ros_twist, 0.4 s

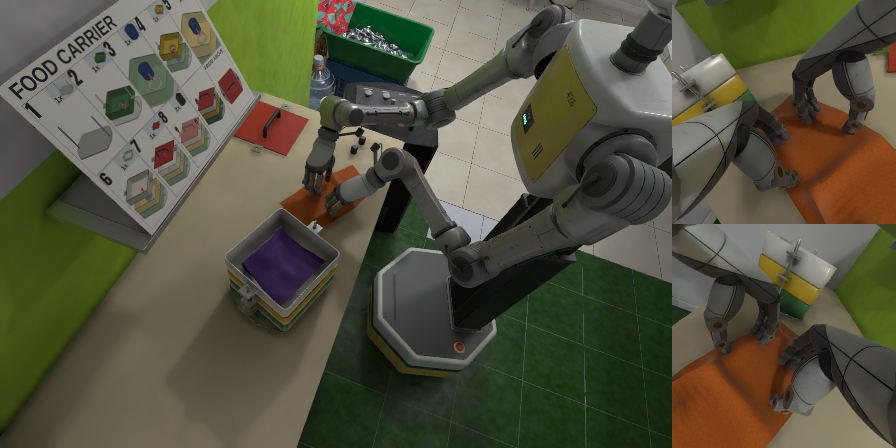R 578 -87 846, -14 11 -98, 45 89 3, 48, tips 13 19 134, 25 83 136, 7 83 135, -11 84 131. L 519 -24 846, 12 -13 -98, -85 -52 -3, 48, tips 13 -19 134, 25 -83 135, 6 -83 135, -11 -84 132. Base. Camera 618 697 1817, -8 -55 -83, -99 -7 14

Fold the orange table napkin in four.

right_twist: {linear: {x: 0.000, y: 0.000, z: -0.024}, angular: {x: -0.02, y: 0.00, z: 0.00}}
right_gripper: {position: 0.048}
right_thumb: {thumb_x: 0.000, thumb_y: 0.000, thumb_z: 0.000}
right_index: {index_x: 0.000, index_y: 0.000, index_z: 0.000}
right_middle: {middle_x: 0.000, middle_y: 0.000, middle_z: 0.000}
right_ring: {ring_x: 0.000, ring_y: 0.000, ring_z: 0.000}
left_twist: {linear: {x: 0.000, y: -0.001, z: -0.025}, angular: {x: 0.00, y: 0.00, z: 0.00}}
left_gripper: {position: 0.048}
left_thumb: {thumb_x: 0.000, thumb_y: 0.000, thumb_z: 0.000}
left_index: {index_x: 0.000, index_y: 0.000, index_z: 0.000}
left_middle: {middle_x: 0.000, middle_y: 0.000, middle_z: 0.000}
left_ring: {ring_x: 0.000, ring_y: 0.000, ring_z: 0.000}
cmd_vel: {linear: {x: 0.000, y: 0.000}, angular: {z: 0.000}}
